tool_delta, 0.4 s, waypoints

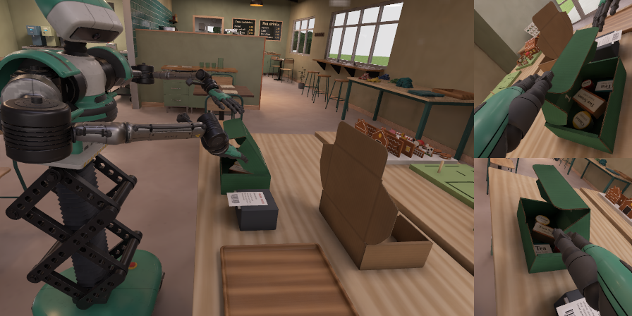R -44 370 760, -18 96 21, 52 -9 85, 29, tips 55 104 74, 27 143 97, 4 153 102, -17 145 98, -40 122 85. L -49 318 1180, 16 96 -23, -70 27 66, 30, tips 55 -104 75, 26 -144 97, 4 -153 102, -17 -145 97, -40 -123 85. Base. Camera 1315, 2 39 92, 100 -5 0

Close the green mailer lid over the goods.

R592479489509522528501t501500500i501500500m500500500l500500500 L540429538507509496501t501500499i500500499m500500500r500501501l500501501 B500500500
